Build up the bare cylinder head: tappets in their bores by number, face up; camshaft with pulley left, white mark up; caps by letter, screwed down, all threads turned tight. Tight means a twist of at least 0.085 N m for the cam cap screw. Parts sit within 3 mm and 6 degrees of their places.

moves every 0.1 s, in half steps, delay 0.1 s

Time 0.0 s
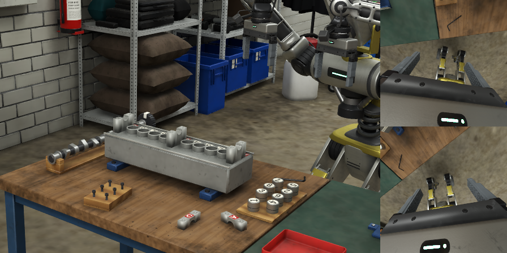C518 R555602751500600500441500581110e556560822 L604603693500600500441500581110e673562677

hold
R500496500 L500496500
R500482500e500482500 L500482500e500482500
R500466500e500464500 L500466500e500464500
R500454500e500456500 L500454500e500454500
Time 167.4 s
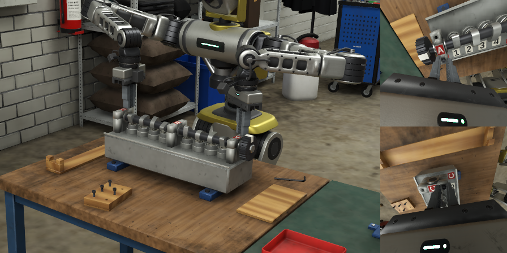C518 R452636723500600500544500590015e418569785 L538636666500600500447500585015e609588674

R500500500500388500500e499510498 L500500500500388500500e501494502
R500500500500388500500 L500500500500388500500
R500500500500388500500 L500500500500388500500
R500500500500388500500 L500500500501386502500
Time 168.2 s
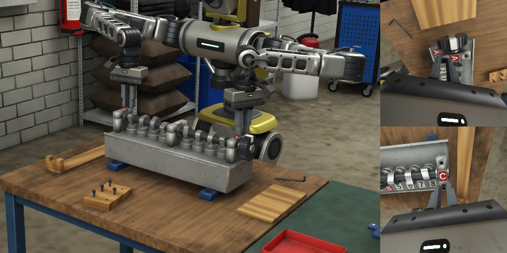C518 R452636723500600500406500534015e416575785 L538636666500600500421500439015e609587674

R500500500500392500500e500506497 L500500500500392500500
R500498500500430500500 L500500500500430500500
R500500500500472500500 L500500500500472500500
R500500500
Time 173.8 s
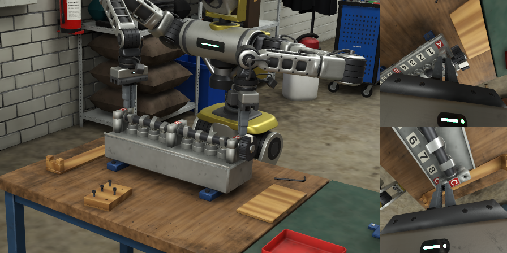C518 R453637723500600500424500435009e429549783 L538636666500600500521500402008e609588674

R499498498500518500510
R499498498500514500507
hold
hold
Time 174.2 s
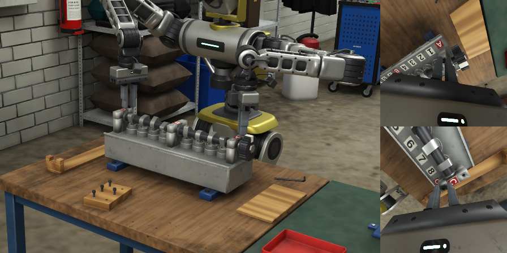C518 R452636723500600500418500443016e429549783 L538636666500600500521500402008e609588674

R500500503500492500500
R501500502500460500500
R500500500500426500500
R500500500500410500500
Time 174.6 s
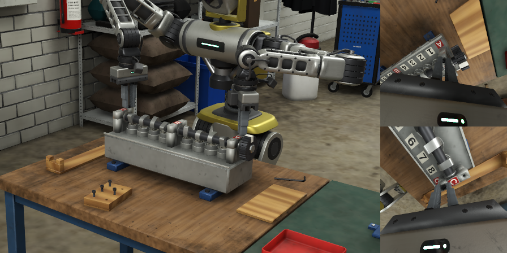C518 R452636723500600500426500433016e428550783 L538636666500600500521500402008e609588674

R500500500500408500500
R500500500500408500500
R500502500500408500500e488518502
R500500500500408500500 Le498494501
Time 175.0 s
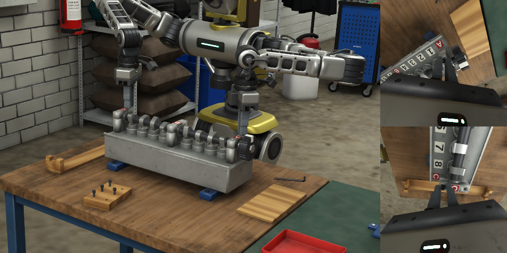C518 R452636723500600500484500401016e425555784 L538636666500600500521500402008e609588674

R500500500500414500500
R498500501500446500500
R500500500500480500500
hold
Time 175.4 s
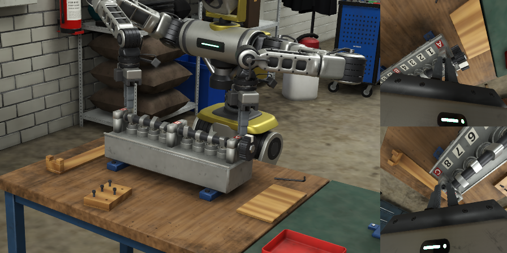C518 R452636723500600500540500408016e423558785 L538636666500600500521500402008e609588674

R500500500500500500500
R500500500500500500485
hold
hold
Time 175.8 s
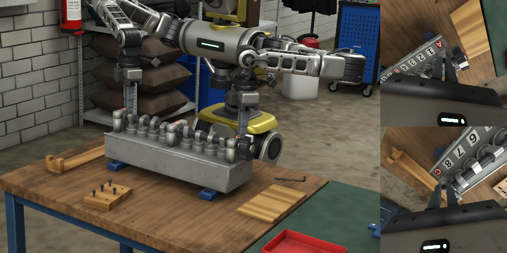C518 R452636723500600500542500409009e423558785 L538636666500600500521500402008e609588674

hold
R500500500500504500500
R500500500500524500500
R500500500500544500500
R502500499500548500500
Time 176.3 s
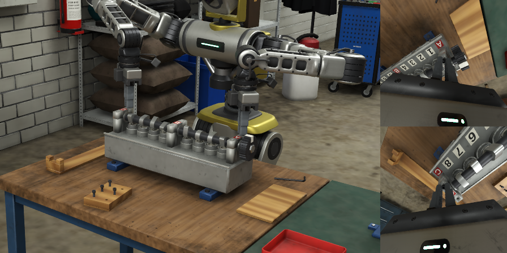C518 R452636723500600500530500405009e423557785 L538636666500600500521500402008e609588674

R502500499500542500500
R502500499500538500500
R502500499500536500500
R502500499500536500500
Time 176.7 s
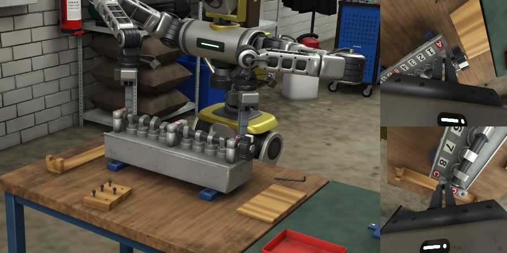C518 R452636723500600500503500400009e424556784 L538636666500600500521500402008e609588674

R502500499500536500500e508486501
R502500499500522500500
hold
hold
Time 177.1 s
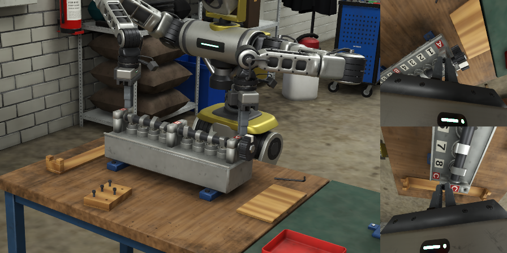C518 R452636723500600501480501402009e425554784 L538636666500600500521500402008e609588674

R502500499499528498500
R502500499499556498500
R502500499500556500500
R502500499500544500500
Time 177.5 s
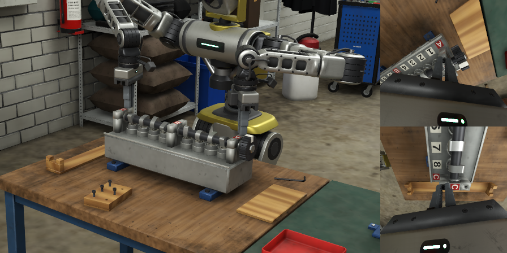C518 R452636724500600500460500408009e426553784 L538636666500600500521500402008e609588674

R500500497500538500500
R500500497500536500500
R500500497498536501500
R500500497498534501500
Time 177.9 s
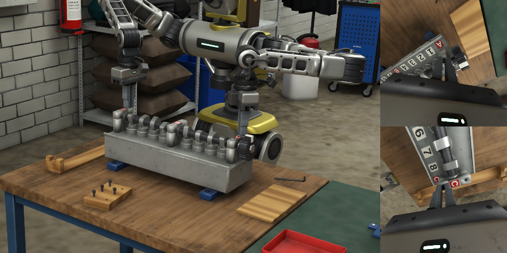C518 R452636724500600501431501427009e428550783 L538636666500600500521500402008e609588674

R500500497499522498500
hold
hold
R500500497498508501500
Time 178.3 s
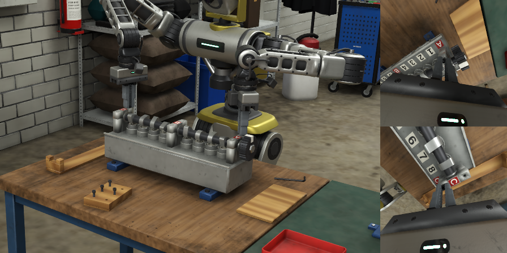C518 R452636724500600501422501437009e429549783 L538636666500600500521500402008e609588674

R500500497498514501510
R500500497500510500506
R500500500500504500500
hold
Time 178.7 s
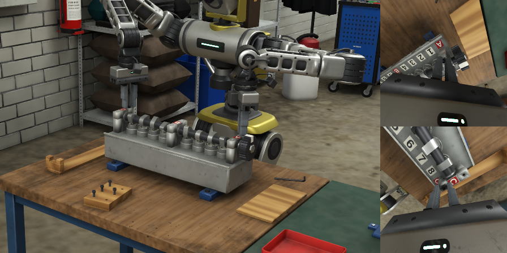C518 R452636723500600501418500443015e429549783 L538636666500600500521500402008e609588674

R500500500500492500500
R500500500500458500500
R500500500499422498500
R498500501499404498500
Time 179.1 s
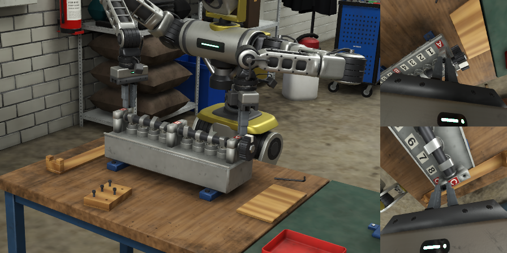C518 R453636723500600500431500427015e427551784 L538636666500600500521500402008e609588674

R498500501500400500500
R500500500500400500500e487520500
R502502499500400500500
R500500500500400500500
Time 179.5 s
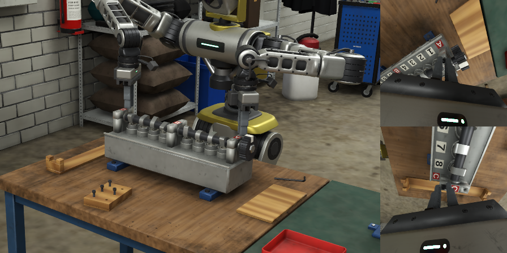C518 R452636723500600500489500401015e425555784 L538636666500600500521500402008e609588674

R500500500500406500500
R500500500500440500500
R500500500500478500500
hold
